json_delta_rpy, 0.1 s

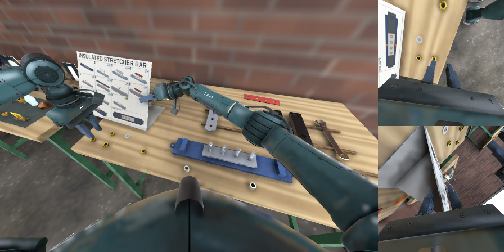R 586 196 129, 10 93 -36, -81 29 51, 34. L 400 330 127, 0 0 -100, -98 21 0, 26. Base. Head 0 46. Camera 110 0 452, 70 0 -72, 0 -100 0

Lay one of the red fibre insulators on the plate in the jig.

{}
